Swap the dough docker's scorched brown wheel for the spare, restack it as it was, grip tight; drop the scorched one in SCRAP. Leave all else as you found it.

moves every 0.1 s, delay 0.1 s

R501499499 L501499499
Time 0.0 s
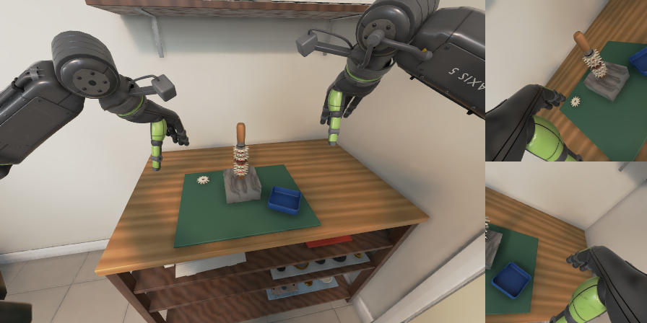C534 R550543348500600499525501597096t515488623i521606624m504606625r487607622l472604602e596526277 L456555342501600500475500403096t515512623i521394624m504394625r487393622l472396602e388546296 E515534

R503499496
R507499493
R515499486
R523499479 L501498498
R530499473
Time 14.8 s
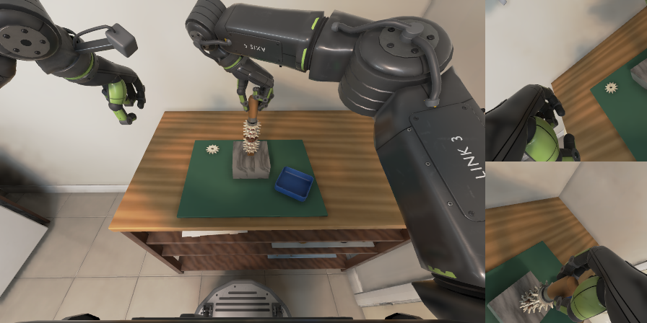C549 R507569362500600500594500534020t515528624i526563626m505562625r490540559l479540553e545523308 L439558337500600500501500400018t517476606i517430607m506456574r490460566l478460559e379541277 E500549

hold
R502499499500499500500i495481493r499501499l500501499
R502499499500492500500
R502499499500483500500e513488497
R502499499500479500500r500502499
R502499498500479500500t502536485i497478492m500486494
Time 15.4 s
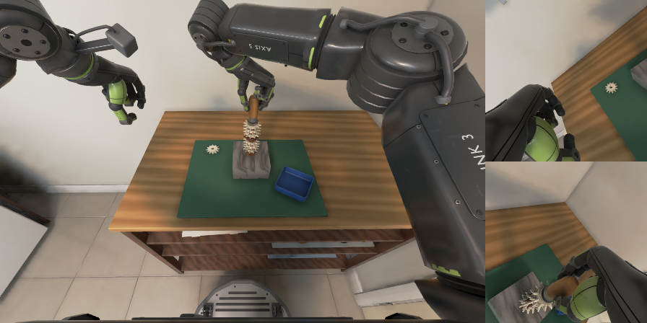C549 R507569362500600500589500545020t517528624i524564626m505562625r490542556l478542551e548520307 L439558337500600500501500400018t517476606i517430607m506456574r490460566l478460559e379541277 E500549

R501499499500479500500t500538483i497477491
R501499499500479500500t497538483
R501499500500479500500t495537483
R500499500500478500500t493537483i496476490
R500499500500470501500
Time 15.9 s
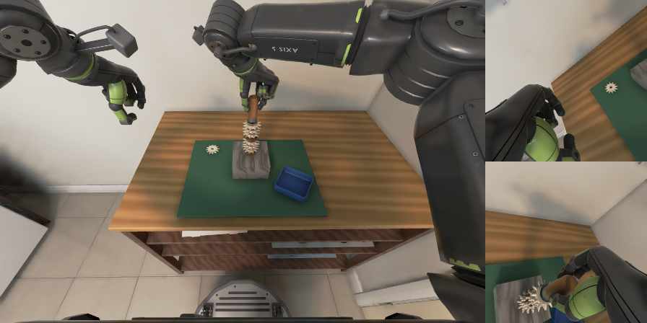C549 R507569362501600500565500576018t524528624i524564626m504559624r490543556l478542551e559517306 L439558337500600500501500400018t517476606i517430607m506456574r490460566l478460559e379541278 E500549

R501499500500461501500t491536483
R501499499500457500500
R501499498500460500500
R502499498500475500500t500536484i497478491m501484492
hold
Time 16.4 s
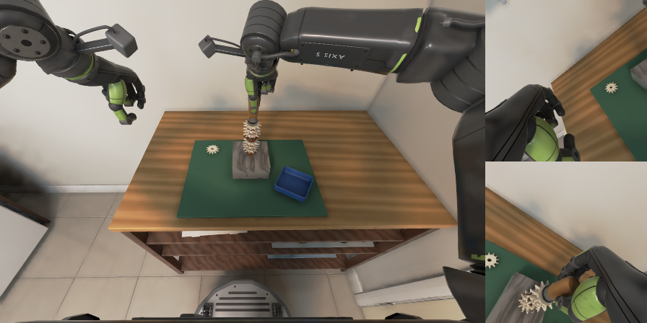C549 R507569362500600500503500600019t512529624i524563626m505563625r490543556l478542551e576520304 L439558337500600500501500400018t517476606i517430607m506456574r490460566l478460559e379541277 E500549

hold
R502499499499500501500t506535484i494480492
R502498499
Rt509535485m499481492
R502498498500498500500t509533487i496482493m500483493
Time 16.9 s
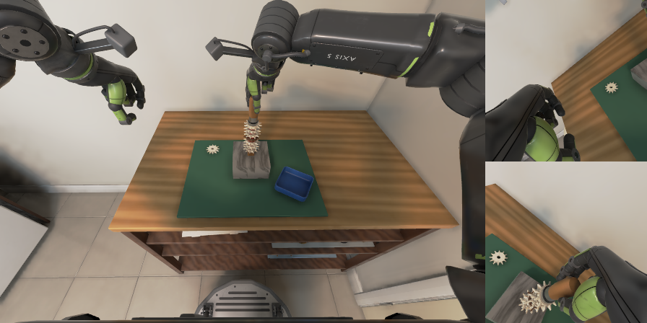C549 R507569362500600500495500600018t508529623i525561625m506564625r490543556l478542551e579521304 L439558336500600500501500400018t517476606i517430607m506456574r490460566l478460559e379541277 E500549

R502499498500485499500t509528490i496484494m500486494
R502499499500471499500t508524492i496486495m500488495
R502499499499465500500t507522493i496487496m499490496
R502499499499465500500t505520494i497487496m500491497
R501499499500472500500t503519495i497487496m500492498
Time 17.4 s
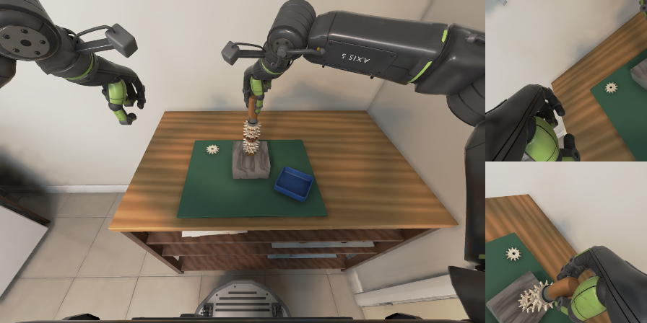C549 R507569362500600500460500592020t514528624i525563626m506563625r490543556l478542551e585526303 L439558337500600500501500400018t517476606i517430607m506456574r490460566l478460559e379541278 E500549

R501499499500481501500t501518495m500493498
R501499499500485501500t501518495i497488496m500494498
R500499498500486500500t501517495m500495498e499514504
R500499498500487499500t501514496i498490497m501496498e494533510
R502499499500493500500t500506499i499496499m500498499e495534509
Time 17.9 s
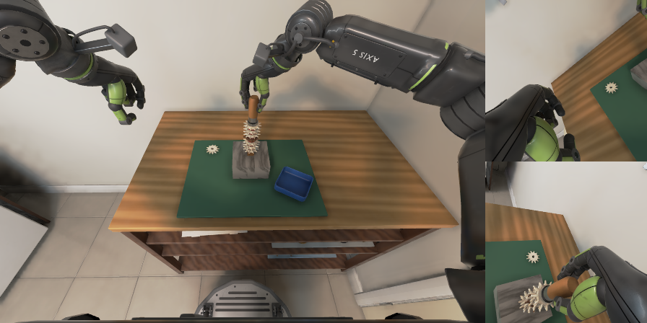C549 R507568362500600500428500570021t515527625i524563626m506562625r490543556l478542551e587533304 L439558337500600500501500400018t517476606i517430607m506456574r490460566l478460559e379541277 E500549

R503499499500501500500t500499500i500501500m500501500
R502500498500519500500t500497500i500503500m500502500
R501500498499537500500t500496500i500504500m500504500
R501499499500547500500t500493500i500509499m500508500r500498504l500498502
R500498499500552500500t500497500i499507499r500499503l501498503
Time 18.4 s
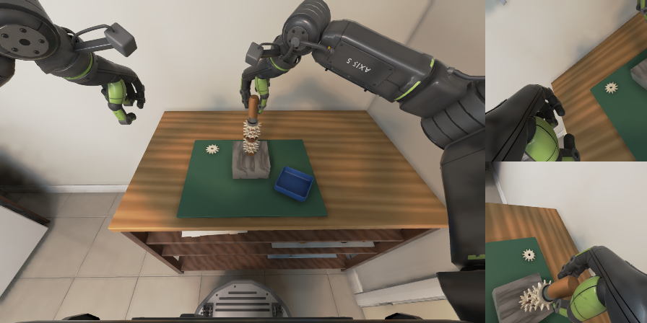C549 R507569362500600499445501583027t515524625i524567626m506566625r490543556l478542551e586538306 L439558336500600500501500400018t517476606i517430607m506456574r490460566l478460559e379541277 E500549

R500499499500555500500i499503499m500504500r500498507l501498506
R500499499500556500500t500501500r500500504
R500499499500556500500i500499500r500500503
R500499498500555500500t500501500r500500502l500500502e447478502
R501499498500555500500t500506500i500496500m500495500r500499503l500500502e444472496
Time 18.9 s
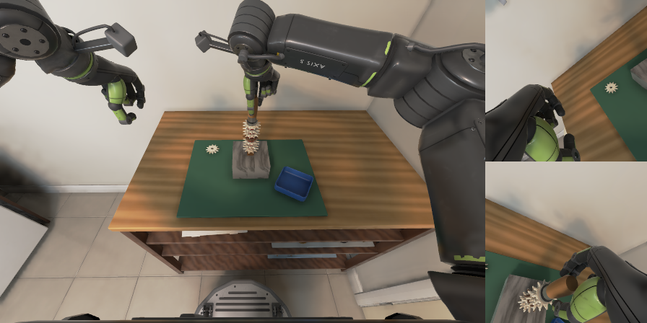C549 R507569362499600500542501591036t515521625i523573625m506572625r490541563l479539557e568529309 L439558337500600500501500400018t517476606i517430607m506456574r490460566l478460559e379541277 E500549

R502497499500556500500i500496500
R501498499500542500500t500505500i500496500m500495500
Rt501500500i500496500m500496500
R502499499500490500500t500501500i500498500m500499500
R503499499500465500500t501506499m500498499
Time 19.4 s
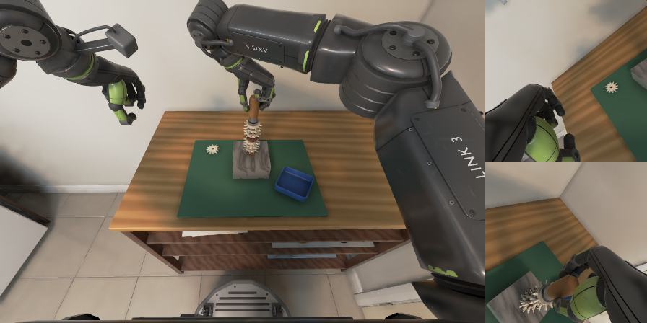C549 R507569362500600500594500535026t515526625i523567625m506566625r490541566l479539559e546524308 L439558337500600500501500400018t517476606i517430607m506456574r490460566l478460559e380541278 E500549

R502499499500450500500t501513497i500497499m500496498r500500497l500500498
R501499498500445500500t501516496i499495499m500494498l501500497
R501498499501444500500r500500497
R501498499501444500500i499493498m500493498r500500497l501501497
R501499499500444500500
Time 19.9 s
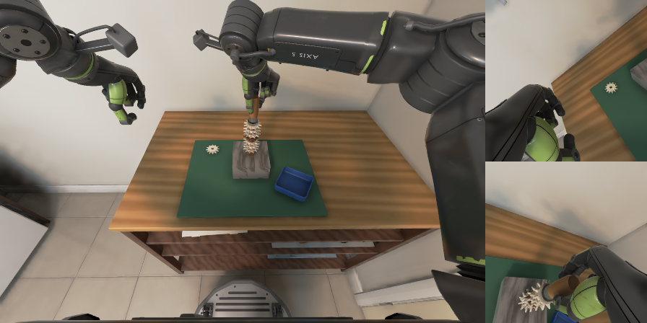C549 R507569362500600500535500594022t516529624i523567625m506565625r490540563l479539557e569522307 L439558337500600500501500400018t517476606i517430607m506456574r490460566l478460559e379541278 E500549

R501499499500445501500t499513496r500500497l500500498
R501498499500448501500t499514496r500500497l500500498
R501498499500451501500
R501498499501456501500r500501498l500501498
R501499499501472501500e501518504
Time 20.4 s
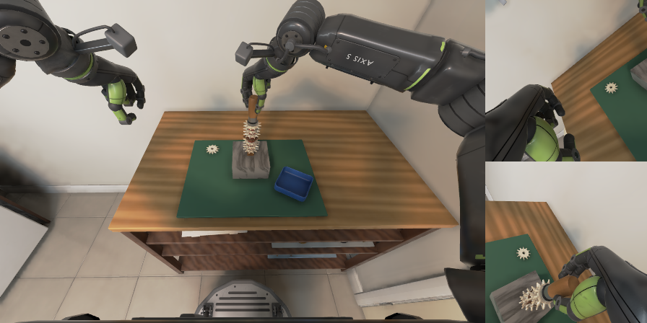C549 R507569362501600499441501581022t516529624i523566625m506565625r490540558l479540553e586532304 L439558337500600500501500400018t517476606i517430607m506456574r490460566l478460559e379541277 E500549

hold
Rt499514496r499501499l500501499
hold
Rt499510497i500495499m500495498r500501499
R501499499500502500500t500503499i500498499m500498499r501500500
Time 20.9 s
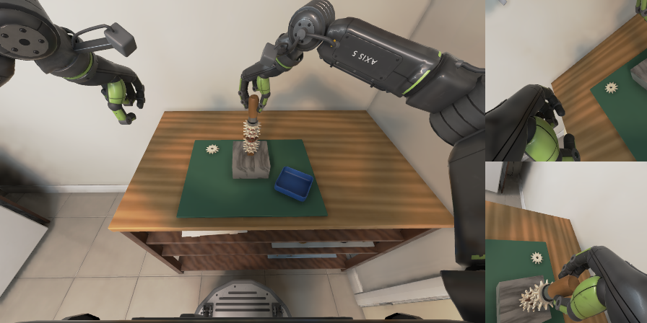C549 R507569362500600500423500564022t516529624i524566625m506565625r490542557l478542551e587536305 L439558336500600500501500400018t517476606i517430607m506456574r490460566l478460559e379541277 E500549

R501498499500506500500t500499500i500501500m500501500l500499501
R501498499500522500500t500497500i500504500m500503500r500499501
R501499499500539500500t500496500i500505500m500505500
R500499498500548500500t500495500i500506500m500506500r499500503l501499503
R500499499500551500500i500502500m500504500r500499504l501499504
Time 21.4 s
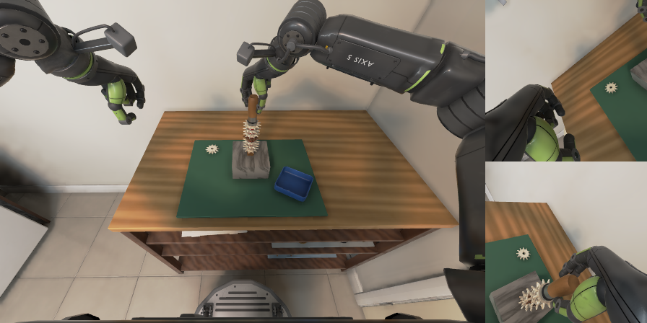C549 R507569362500600500456500590031t516524624i524571625m506569625r490541558l478541552e586532304 L439558337500600500501500400018t517476606i517430607m506456574r490460566l478460559e379541277 E500549

R500499499500553501500r500499503l500499502
R500499500500555501500r500498503l500500502
R500499499500556500500r500499503
R500499498500556500500t499502500m500499500r500500505l501500504
R501500498499556500500t499505500i500496500m500496500e442489500
